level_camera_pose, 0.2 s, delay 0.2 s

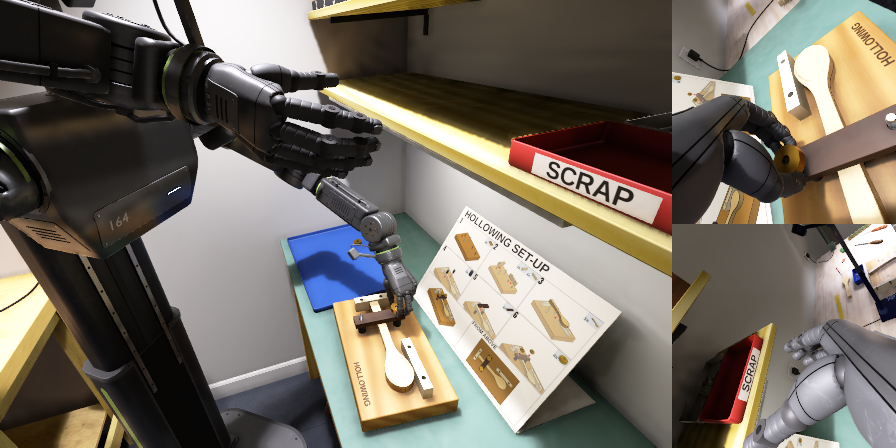R 5 58 310, 92 16 35, 29 30 -91, 81, tips 13 -10 103, 18 89 104, 3 90 105, -11 90 102, -24 88 86. L 97 603 629, -1 100 3, -44 -3 90, 23, tips 12 -22 104, 20 -57 105, 5 -58 105, -8 -34 52, -18 -33 47. Base. Camera 703, -4 49 87, 100 8 0
R501514328592516535529530409081t500500500i500500500m500500500r500500500l500500500 L524651407499600503456497590023t500500500i500500500m500500500r500500500l500500500 B500500500

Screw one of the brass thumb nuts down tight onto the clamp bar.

R501514327592516535529530409081 L525650407500600499527501596008t501489497i499507499m500505499r500500497l500499498
